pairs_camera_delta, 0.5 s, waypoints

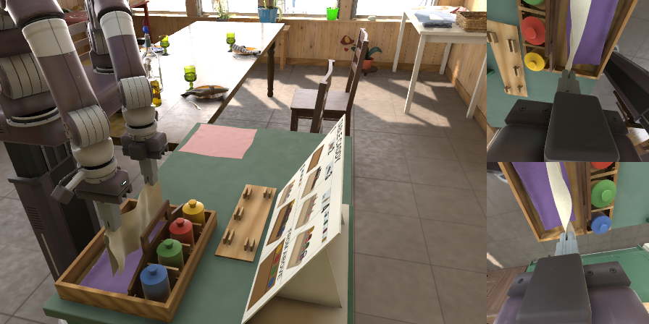R -272 127 770, 2 86 52, 97 11 -23, 2. L -229 41 913, 2 86 51, -97 -11 23, 2. Base. Camera 1538, -2 -85 -52

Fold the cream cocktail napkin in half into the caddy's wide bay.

R: position x=+21 y=+24 z=+9 grip=-2 | L: position x=+21 y=+24 z=+9 grip=-2
